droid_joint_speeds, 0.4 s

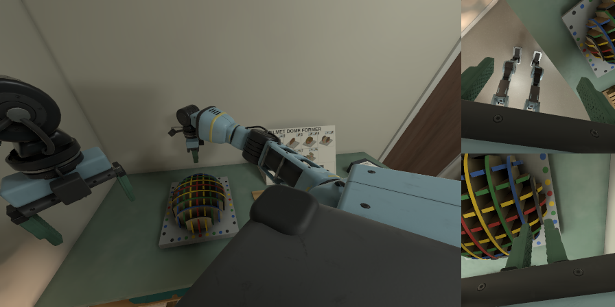R joints 92 37 -62 53 69 -99 -38, 615 -393 202, 0 -1 -100, 77 -64 0, 18. L joints 115 6 -78 86 -81 104 -98, 431 -31 358, 0 0 -100, 0 -100 0, 110. Torso joints 483. Base. Head -49 34. Camera 116 -67 624, 54 -62 -56, -75 -66 0

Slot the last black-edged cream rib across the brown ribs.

[0.10, 0.26, 0.10, 0.53, 0.15, -0.33, 0.25, 0.28, 0.00, 0.00, 0.00, 0.00, 0.00, 0.00, 0.00, 0.00, 0.000, 0.000, 0.000, 0.000, 0.00, 0.00]
